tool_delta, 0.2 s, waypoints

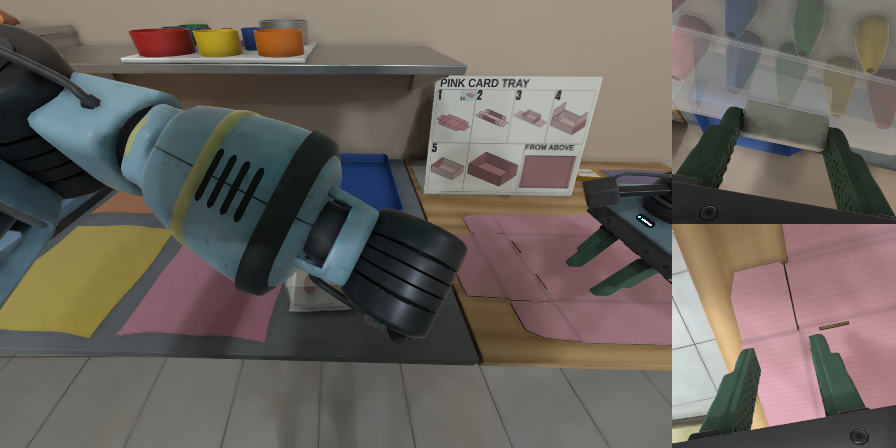R 375 281 185, -1 100 1, 2 -1 100, 38. L 42 287 244, -3 71 71, -100 1 -6, 59. Base. Head 2 44. Camera 393, 0 70 72, 100 0 0

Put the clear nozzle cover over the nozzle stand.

R500500500500500500500 L503500503500500500490 B500500500
